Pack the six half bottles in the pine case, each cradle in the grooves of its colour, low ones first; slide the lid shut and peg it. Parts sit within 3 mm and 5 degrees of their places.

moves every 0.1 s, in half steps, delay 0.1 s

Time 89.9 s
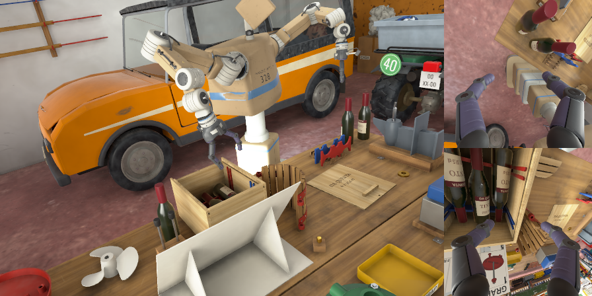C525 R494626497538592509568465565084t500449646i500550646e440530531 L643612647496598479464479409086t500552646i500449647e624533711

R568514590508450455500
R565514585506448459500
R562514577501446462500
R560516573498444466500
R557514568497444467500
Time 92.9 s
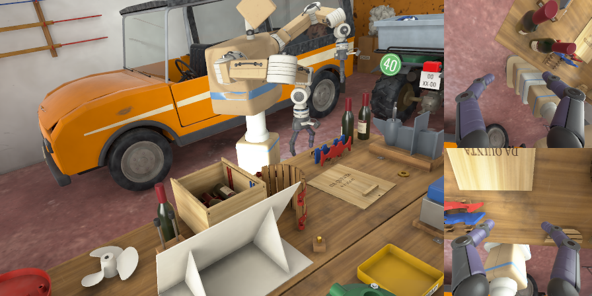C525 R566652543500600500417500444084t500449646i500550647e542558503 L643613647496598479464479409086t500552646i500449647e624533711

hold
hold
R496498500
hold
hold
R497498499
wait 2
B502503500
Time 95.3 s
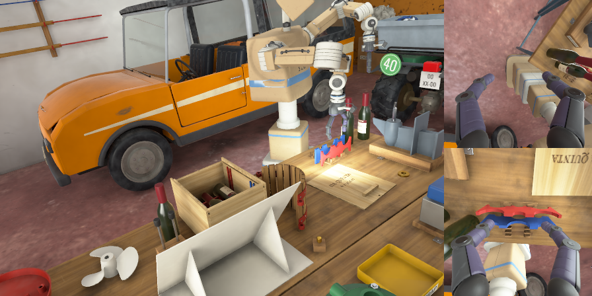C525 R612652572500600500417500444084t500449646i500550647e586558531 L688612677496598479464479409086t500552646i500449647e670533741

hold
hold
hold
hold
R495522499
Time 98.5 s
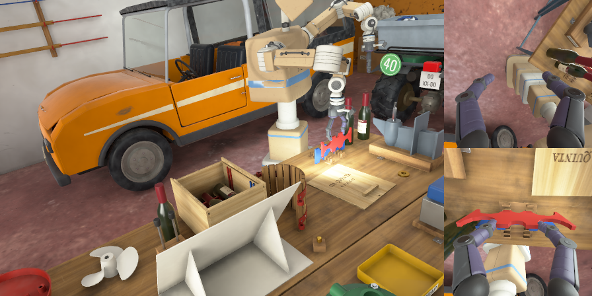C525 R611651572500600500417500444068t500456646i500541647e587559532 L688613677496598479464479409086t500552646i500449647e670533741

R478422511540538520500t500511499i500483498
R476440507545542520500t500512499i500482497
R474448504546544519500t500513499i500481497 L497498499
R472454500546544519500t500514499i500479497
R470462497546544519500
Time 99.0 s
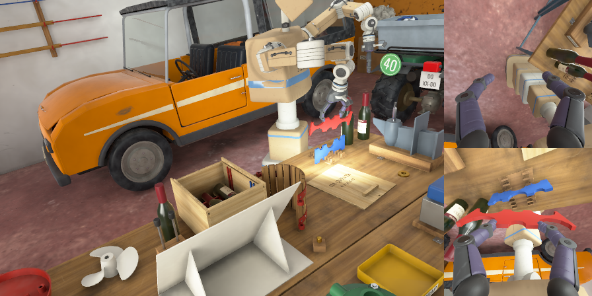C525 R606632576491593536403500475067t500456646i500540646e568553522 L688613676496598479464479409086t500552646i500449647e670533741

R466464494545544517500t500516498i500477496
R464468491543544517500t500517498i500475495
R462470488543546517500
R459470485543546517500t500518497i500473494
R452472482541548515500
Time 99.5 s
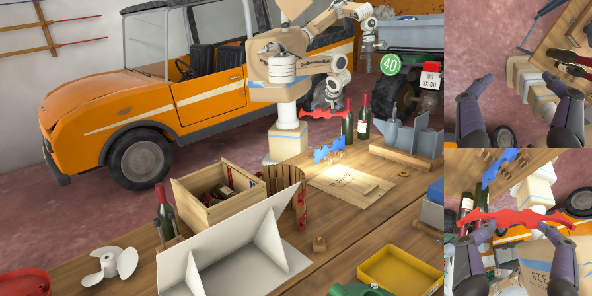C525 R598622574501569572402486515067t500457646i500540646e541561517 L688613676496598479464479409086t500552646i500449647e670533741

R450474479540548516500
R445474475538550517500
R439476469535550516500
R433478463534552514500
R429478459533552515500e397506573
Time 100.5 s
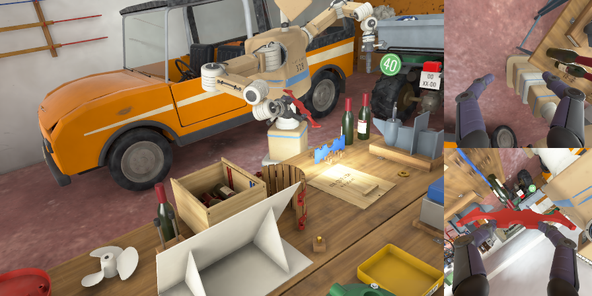C525 R563609552567528569461434565067t500457646i500540646e483565549 L688613676496598479464479409086t500552646i500449647e670533740

R397488433512546528500
R397490433510542529500
R395492434507540531500
R398494438503538533500
R395496437501536537500
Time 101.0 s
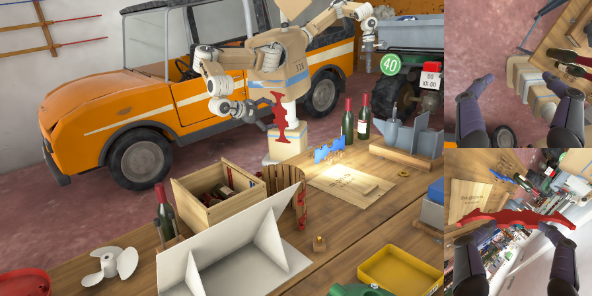C525 R534607532582542538509423564067t500457646i500540646e479549558 L688613676496598479464479409086t500552646i500449647e670533740

R397498441499534540500
R396498443499532545500
R390500445499532549500
R393504450499530552500
R393506454497528558500
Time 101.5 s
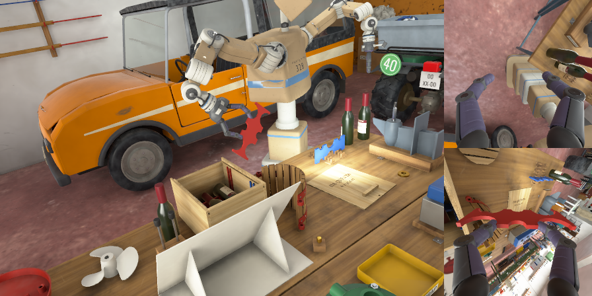C525 R505607514568572512557437552067t500457646i500540646e486536555 L688613676496598479464479409086t500552646i500449647e670533740

R395510458497524560500
R396514462498522562500
R404524469499520561500
R416534476502516557500
R442540486501510541500
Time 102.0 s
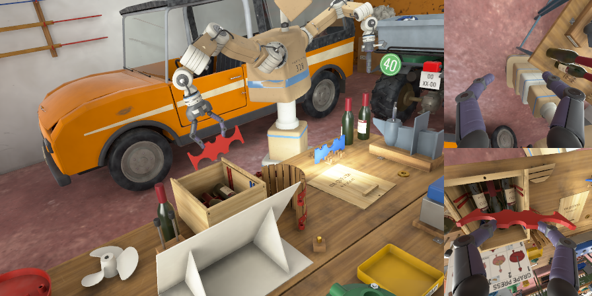C525 R476612503522598500591480536067t500457646i500540646e490532551 L688613676496598479464479409086t500552646i500449647e670533740

R465538493499504526500
R485526498499500514500
hold
hold
hold
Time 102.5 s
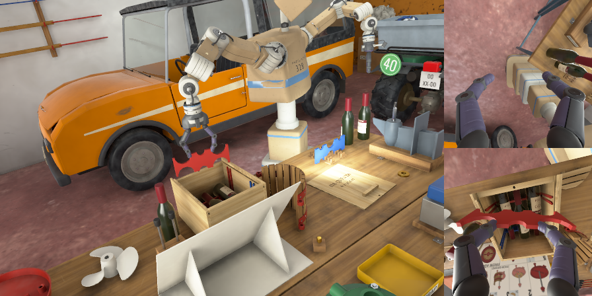C525 R467620500500600500595500531067t500457646i500540646e489535550 L688613676496598479464479409086t500552646i500449647e670533740

hold
hold
R499498505
hold
hold
hold
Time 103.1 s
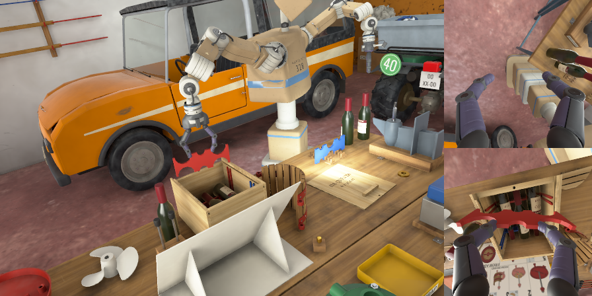C525 R467620500500600499595500532067t500457646i500540646e489535550 L688613676496598479464479409086t500552646i500449647e670533740

R500508504499502498500
R500520507496502498500
R500526507
R500524504
R499520503
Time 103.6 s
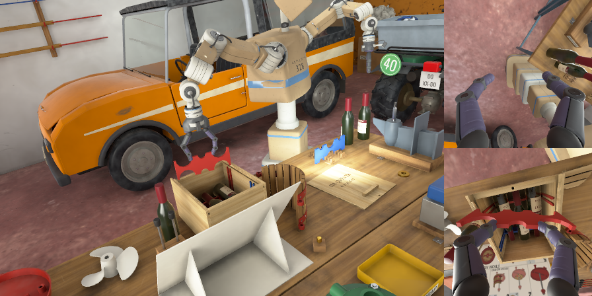C525 R467624501501600498595499531067t500457646i500540646e487537552 L688613676496598479464479409086t500552646i500449647e670533740

R501516502500498500500
R499508503500486500500
R498500504499474498500
R498498504499470498500
R499496503498474501500
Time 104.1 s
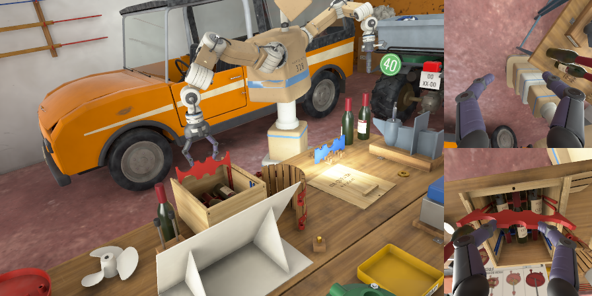C525 R467628501502600498592499540067t500457646i500540646e486539551 L688613676496598479464479409086t500552646i500449647e670533740

R499496503498484501500
R499498503500492500500
R499502503
R499506503e495514499
R499508503e495514499
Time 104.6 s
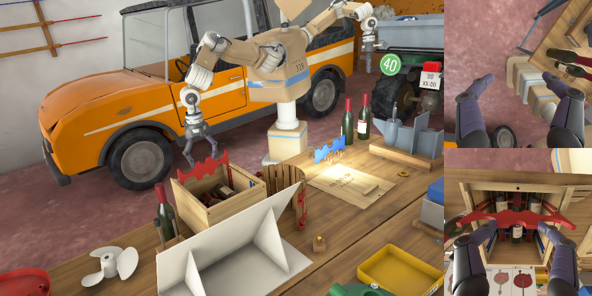C525 R467629501502600498585499553067t500457646i500540646e487539551 L688613676496598479464479409086t500552646i500449647e670533740

R499510503
hold
hold
hold
hold
R499518503
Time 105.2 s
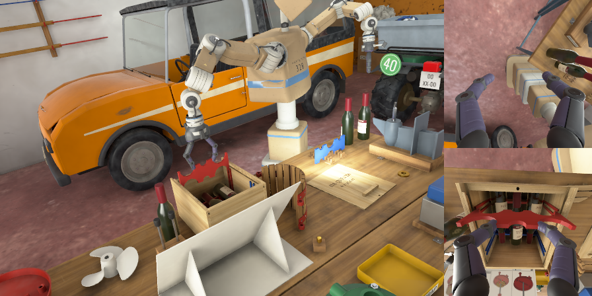C525 R467631501502600498585499552067t500457646i500540646e486541551 L688613676496598479464479409086t500552646i500449647e670533740

R498542501
R498560501
R499566503498500501500
R499566503
R499558503
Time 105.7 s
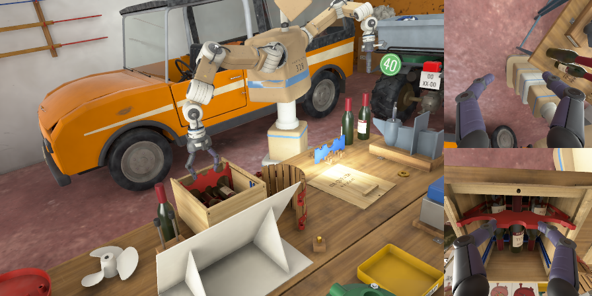C525 R467643501502600498585499552067t500457646i500540646e485548549 L688613676496598479464479409086t500552646i500449647e670533740

R499542503
R499526503
R499510503
hold
hold
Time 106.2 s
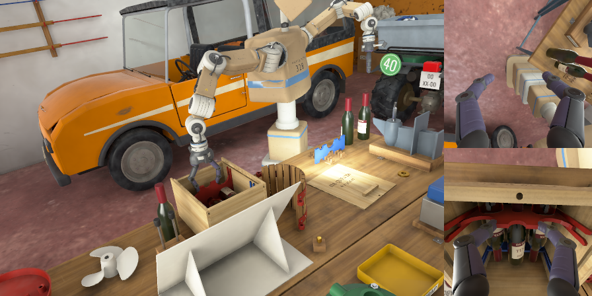C525 R467654501502600498585499552067t500457646i500540646e485555547 L688613676496598479464479409086t500552646i500449647e670533740

R499498503t500513499i500479497
Rt500505500i500493500
Rt500499500i500501500
Rt500497500i500503500
Rt500495500i500505500
Rt500493500i500508500
Rt500495500
Rt500499500i500504500
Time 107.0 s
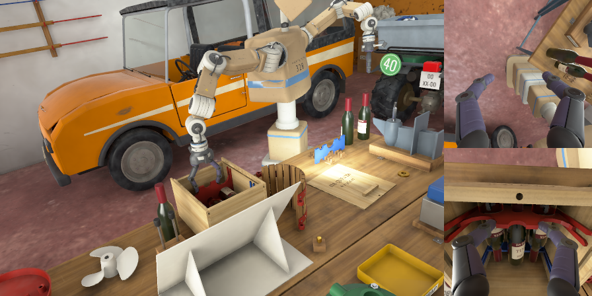C525 R467655501502600498585500552077t500451646i500545647e485555547 L688613676496598479464479409086t500552646i500449647e670533740

hold
hold
R498478504
R498458504
R499440503
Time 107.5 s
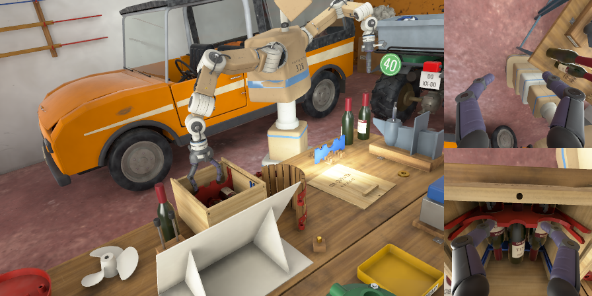C525 R467652501502600498585500552083t500450646i500549647e485554548 L688613676496598479464479409086t500552646i500449647e670533740

R507430503501498497500t500495500i500505500
R535424500498494489500t500485500i500515500
R569430498495490480500
R596450501492486472500
R613468502492484467500
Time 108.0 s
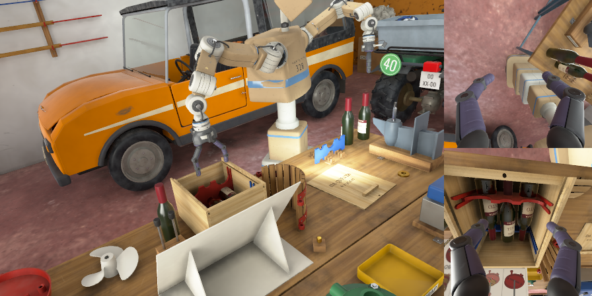C525 R477634501512599496582493557109t500437646i500562647e484543553 L688613676496598479464479409086t500552646i500449647e670533740

R618478502491482466500e480516526
R621482504493480465500
R622484506493480465500
R623484508491480466500
R626482511492478467500
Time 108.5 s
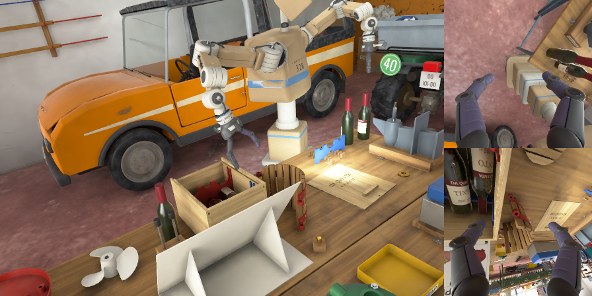C525 R511629501541591494565475571112t500435646i500564647e480545559 L688613676496598479464479409086t500552646i500449647e670533740

R625482514493478469500
R626480516491476470500
R624480517491476470500
R619480520492476475500
R621476523490474476500e515540470
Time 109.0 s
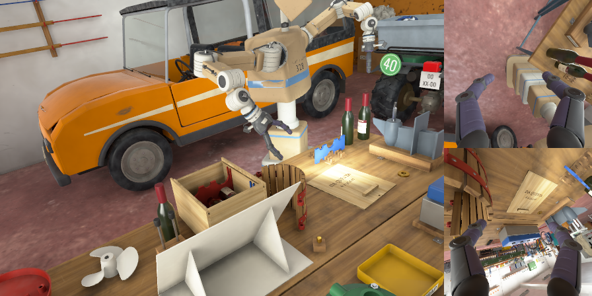C525 R545624505564577499541467585112t500435646i500564647e479554558 L688613676496598479464479409086t500552646i500449647e670533740

R621474528491472477500e517538462
R619474531490470480500
R618474534490468483500
R617472540488464484500
R615472543486460488500
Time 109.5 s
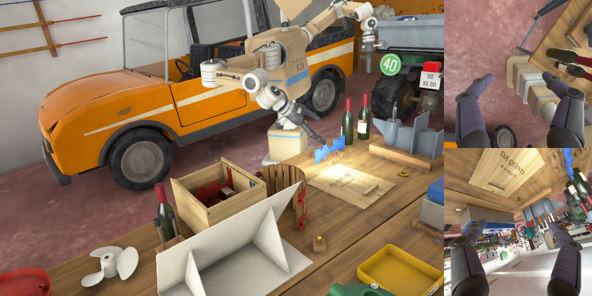C525 R578618514575565514509470595112t500435646i500564647e485562546 L688613676496598479464479409086t500552646i500449647e670533740

R611472550483456491500
R607476555479450496500
R602480558477446500500
R588486557473444502500
R572494555471444506500
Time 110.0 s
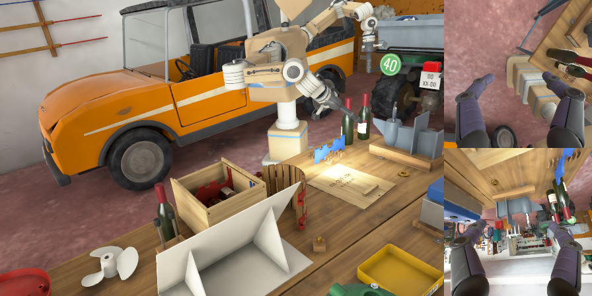C525 R607612528566566535463488592112t500435646i500564647e506562527 L688613676496598479464479409086t500552646i500449647e670533740

R560502550468444510500
R550510545468446510500
R542516540467446511500
R536522537465446512500e617476493
R530528535467446511500e607462504
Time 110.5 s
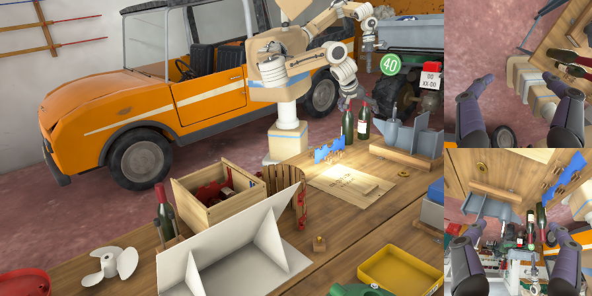C525 R622616540539583541421506561112t500435646i500564647e538562517 L688613676496598479464479409086t500552646i500449647e670533740

R528534532465446512500e605458512
R525542527465448512500e601456521
R524550525465448512500e603458532
R524556521466448509500e597470537
R523564519467446508500
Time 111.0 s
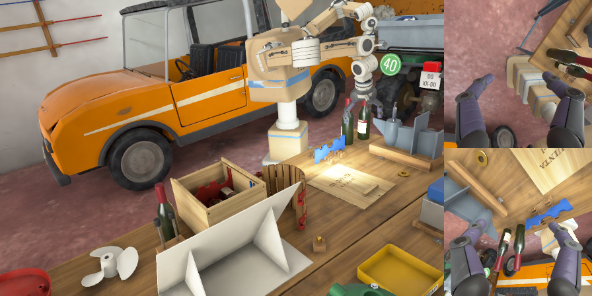C525 R629629547511596524401509511112t500435646i500564647e566551522 L688613676496598479464479409086t500552646i500449647e670533741

R521572515469450507500
R520580514470452504500
R514570508478466502500
R509554504487478501500
R503528501494490501500
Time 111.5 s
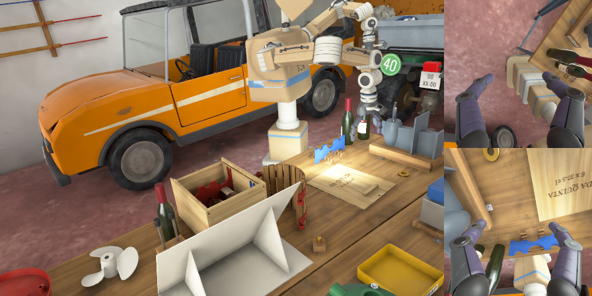C525 R634648550500600502405500469112t500435646i500564647e587554533 L689613677496598479464479409086t500552646i500449647e670533741

R498508501
R496498500499500498500
hold
hold
hold
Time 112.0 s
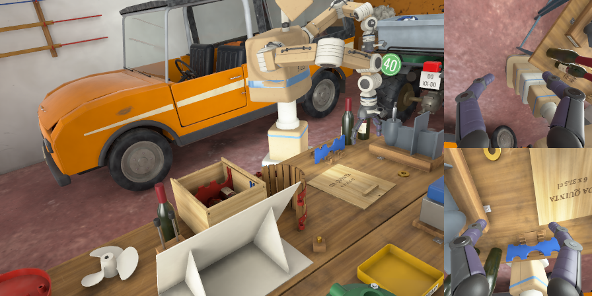C525 R635651550500600500406500466112t500435646i500564647e589556534 L688613677496598479464479409086t500552646i500449647e670533741

hold
R497498499
R496498498
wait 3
B497500502
B487498509
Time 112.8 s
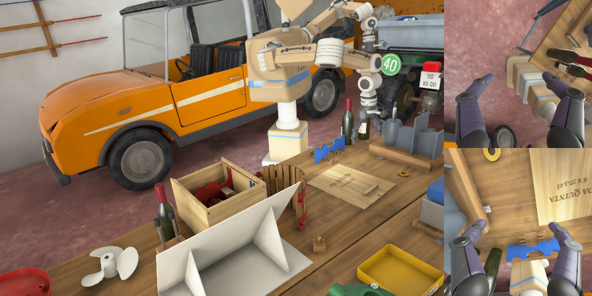C525 R635651549500600500406500466112t500435646i500564647e589556534 L688613677496598479464479409086t500552646i500449647e670533741

B474495519
B461493528
B452491534
B445489538
B441488541
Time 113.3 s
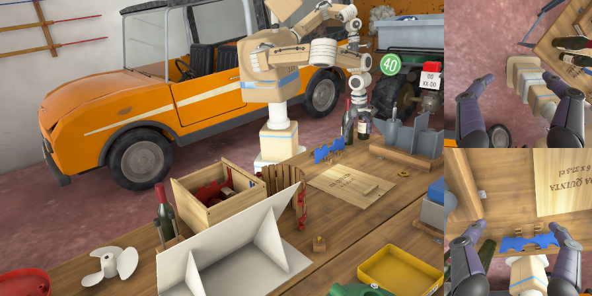C525 R627651560500600500409500458112t500435646i500564647e583556540 L670613691498598479472479406086t500552646i500449647e646533754

B442489541
B446490539
B452491534
B463493526
B475495517
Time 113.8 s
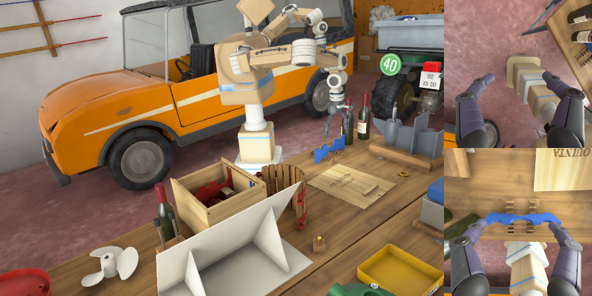C525 R611651577500600500416500446112t500435646i500564647e571556551 L634613713501598479486479403086t500552646i500449647e602533771

B489498507
hold
hold
hold
hold
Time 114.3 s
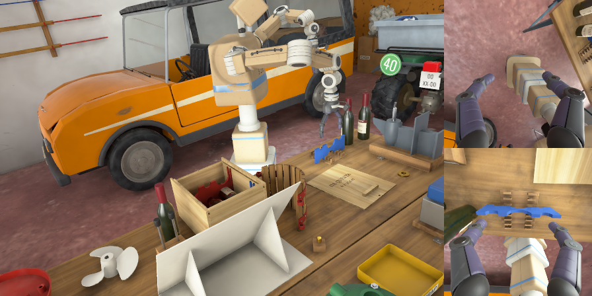C525 R608651580500600500418500443112t500435646i500564647e567556554 L627613716501598479489479403086t500552646i500449647e592533773

R493494500
hold
hold
hold
hold
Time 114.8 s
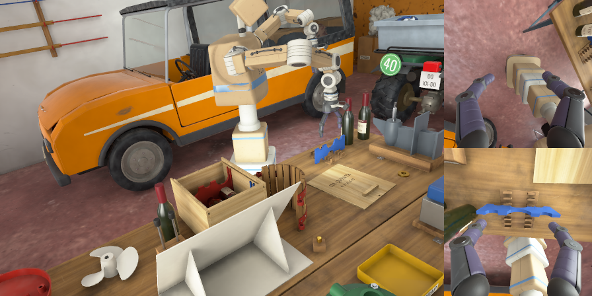C525 R607651580500600500418500443112t500435646i500564647e567556553 L626613716502598479489479403086t500552646i500449647e592533774

R495522499
R493544497
R495548499
R496540500499502498500
R496534500
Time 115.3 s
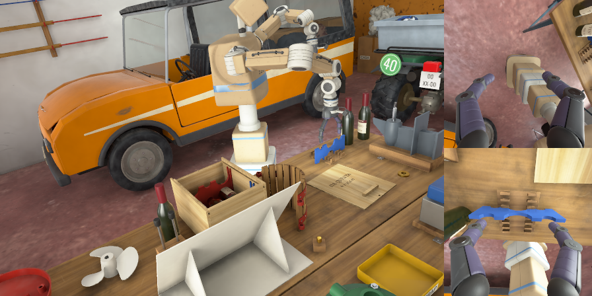C525 R607659579500600500418500443112t500435646i500564647e568561554 L627613716501598479489479403086t500552646i500449647e592533774

R497528499
R497514499
hold
hold
Rt500508500i500495500
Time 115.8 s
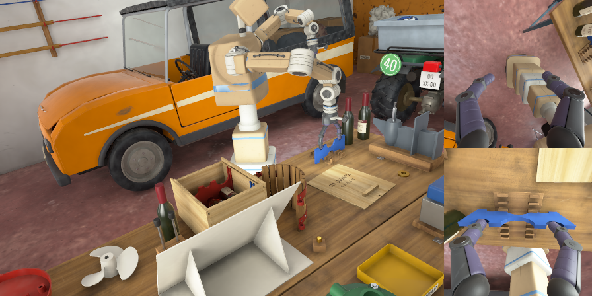C525 R606665579500600499417500444112t500435646i500564647e569565554 L627613716501598479489479403086t500552646i500449647e592533774

hold
hold
Rt500502500i500495500
Rt500499501i500495501
Rt500502501i500491501
Rt500505501i500490501
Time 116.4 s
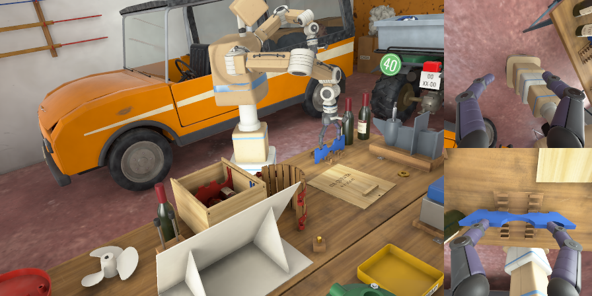C525 R606665579500600499417500444101t500441646i500558647e569565554 L626613716501598479489479403086t500552646i500449647e592533774

Rt500507501i500492501
Ri500492501
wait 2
R497476499
R499450498
R499428498503500501500t500507500i500490500
R495418499507502503500t500508500i500489500
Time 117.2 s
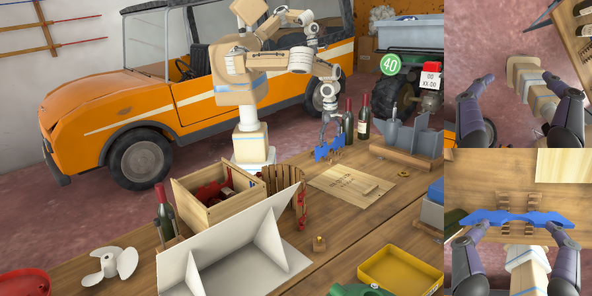C525 R607660579501600499417500444098t500442647i500557647e568561553 L627613716501598479489479403086t500552646i500449647e592533774

R484442496522516513500t500509500i500487500
R472474491537530522500t500511501i500485501
R463492489546536526500t500512501i500483501
R461494489546538526500t500513501i500481501
R454494486544542527500t500514500i500480500
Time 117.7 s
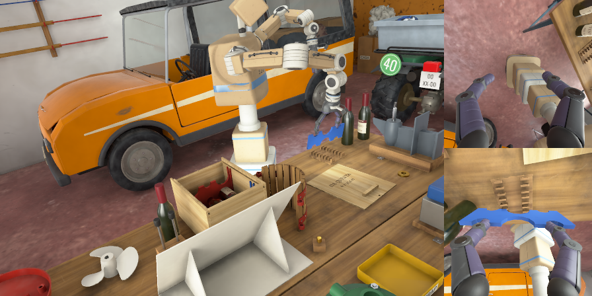C525 R601648579489596524408500460096t500443646i500556647e561558545 L627613716501598479489479403086t500552646i500449647e592533774

R450494486544544527500t500515500i500478500
R447492485543544528500t500516500i500477500
R443488483540546527500t500517500i500475500
R440486482537546527500t500518500i500473499
R437484480536546525500
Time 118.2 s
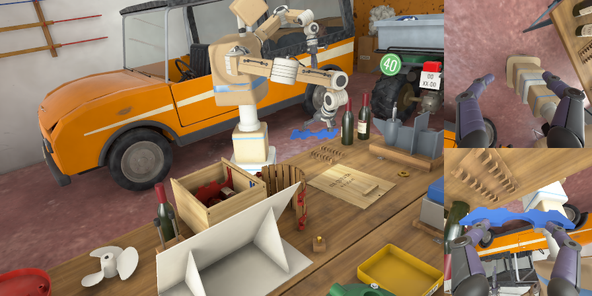C525 R588645575486575565401483498096t500444646i500556647e547567534 L626613716501598479489479403086t500552646i500449647e592533774

R432482476533550527500t500519500i500471499
R428478473531550528500
R423474469526552528500
R420470464523552531500
R415466460518554531500
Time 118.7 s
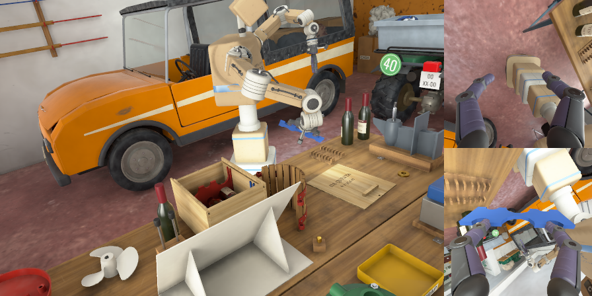C525 R570640568507551586418454534096t500444646i500556647e518572524 L626613716501598479489479403086t500552646i500449647e592533774

R413462456516554530500
R410458451511554533500
R406456444507556535500e376450539
R406452440503556536500e386454552
R405450435499554538500e403456556
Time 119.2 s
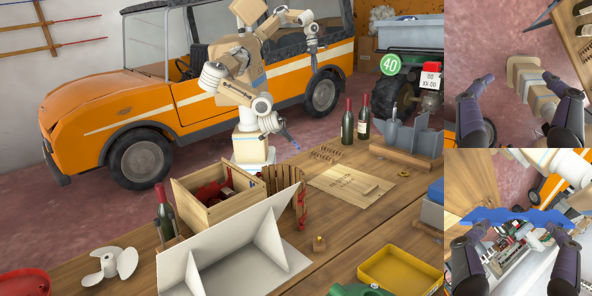C525 R547630554536548580461430560096t500444646i500556647e482560528 L626613716501598479489479403086t500552646i500449647e592533773

R407450430494550541500
R413452424491548540500
R417452419489546539500
R419452416485544541500
R423456413483542543500
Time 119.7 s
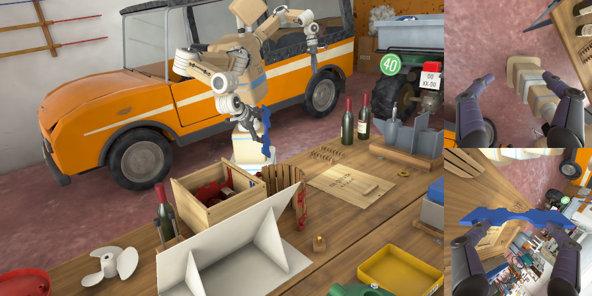C525 R523617533549569554521431569095t500444646i500556647e462545542 L626613716501598479489479403086t500552646i500449647e592533773

R424456408483542543500
R429462405483540543500
R433466400482540541500e556446488
R439474399481538539500
R440480392482536541500
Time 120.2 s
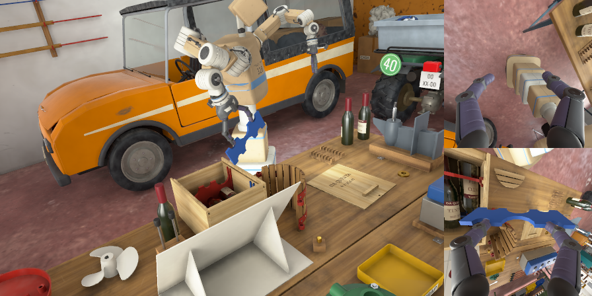C525 R503608506533591525569459559096t500444646i500556647e470529544 L626613716502598479489479403086t500552646i500449647e592533773

R445494388483534538500
R452510389484532535500
R459532396485528530500
R467554415487522522500
R476562444491514512500
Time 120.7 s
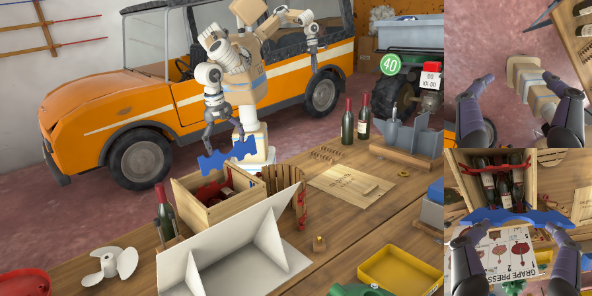C525 R490608476506600505592493537096t500444646i500556647e493533531 L626613716502598479489479403086t500552646i500449647e592533773

R485554474494506506500
R493532492497502502500
hold
hold
hold
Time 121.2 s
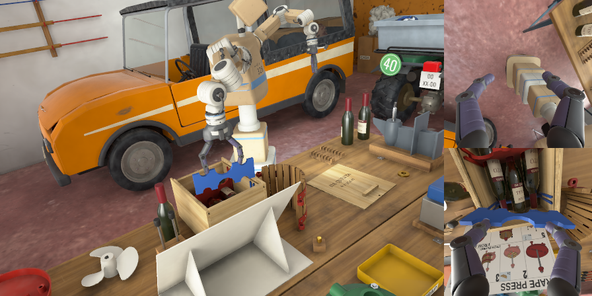C525 R486619468500600501595500531096t500444646i500556647e496543527 L626612716502598479489479403086t500552646i500449647e592533773

R498500504
hold
R498502504497500499500
R498508508492502498500
R497516511492500498500
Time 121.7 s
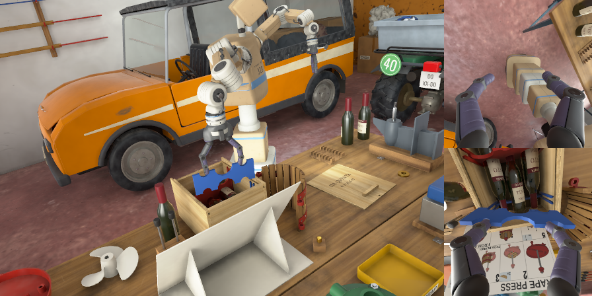C525 R486620468500600500595500531096t500444646i500556647e496543527 L626613716501598479489479403086t500552646i500449647e592533773

R497522511
R499524505
R499522503
R499512503498494501500
R498502504498480501500
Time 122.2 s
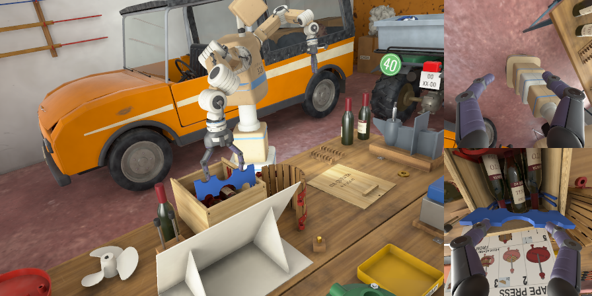C525 R486626469501600496595500531096t500444646i500556647e489545528 L626613716501598479489479403086t500552646i500449647e592533773

R498496504500472500500
R498496504500470500500
R499498503500476500500
hold
R498500504500496500500
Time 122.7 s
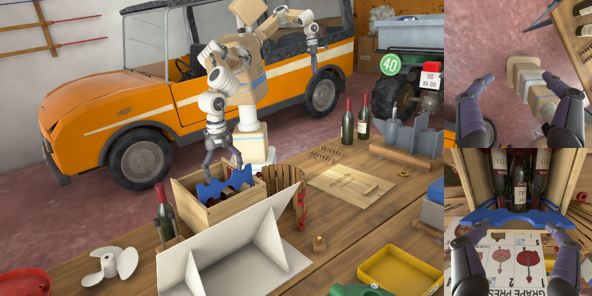C525 R486627469502600496586501551096t500444646i500556647e489544528 L626613716502598479489479403086t500552646i500449647e592533773

R497502502
R498506504
R499510503
R499508503
hold
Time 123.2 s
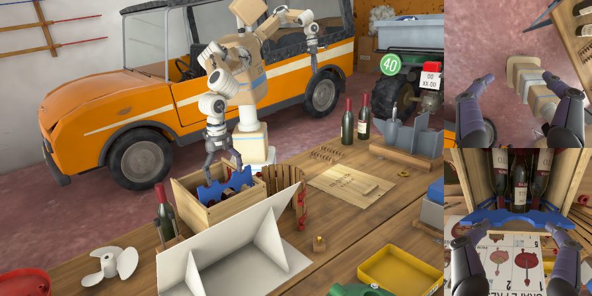C525 R486629469502600496585500553096t500444646i500556647e489546528 L626613716501598479489479403086t500552646i500449647e592533773

hold
hold
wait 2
R499496505
R497496507
hold
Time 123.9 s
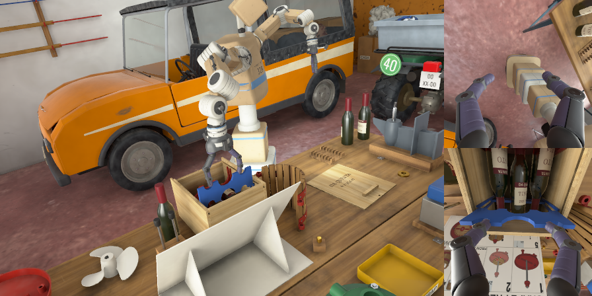C525 R486630469502600496585501553096t500444646i500556647e488546528 L626613716501598479489479403086t500552646i500449647e592533773

hold
hold
R501518502
R501540502499502498500
R500558500
R498566501
